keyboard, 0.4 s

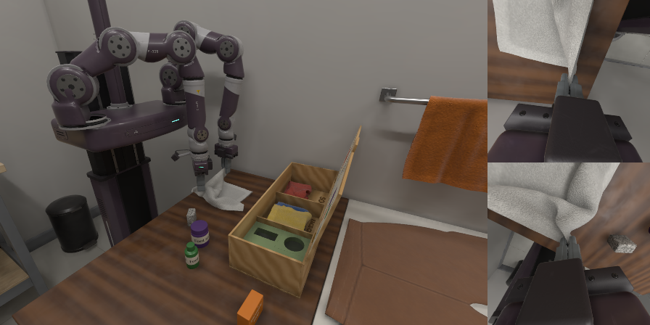R -172 463 796, -3 100 -2, 29 -1 -96, 5. L -83 462 950, -4 100 1, -86 -4 50, 7. Base. Camera 532, 0 41 91, 100 1 0

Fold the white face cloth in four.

R> a2 f5 w2 x1 L> a3 f5 w2 x3
